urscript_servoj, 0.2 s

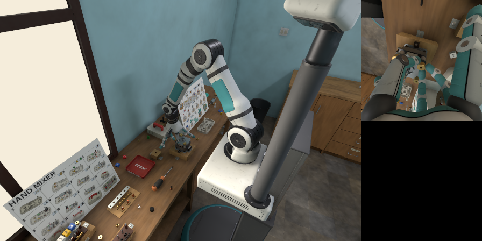R joints 12 33 120 -10 33 36, 467 -107 122, -12 -8 -99, 78 -63 -4, 18, tips 0 -17 147, 110 -36 132, 10 13 147, -10 14 146, -105 -34 136. Torso joints 742. Base. Camera -21 662 958, 41 -69 -60, -85 -52 2
servoj([0.2011, 0.5758, 2.0920, -0.1790, 0.5799, 0.6331])
rq_move(226)
set_thumb([0.000, -0.017, 0.147])
set_index([0.110, -0.036, 0.132])
set_middle([0.010, 0.013, 0.147])
set_ring([-0.010, 0.014, 0.146])
set_little([-0.105, -0.034, 0.136])
set_torso([0.742])
set_base([0.000, 0.000, 0.0000])

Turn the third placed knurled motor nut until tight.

servoj([0.1787, 0.5512, 2.1413, -0.2781, 0.5078, 0.2418])
rq_move(214)
set_thumb([0.000, -0.020, 0.147])
set_middle([0.013, 0.017, 0.147])
set_ring([-0.012, 0.018, 0.146])
set_little([-0.107, -0.034, 0.135])
set_base([0.000, 0.000, -0.0001])
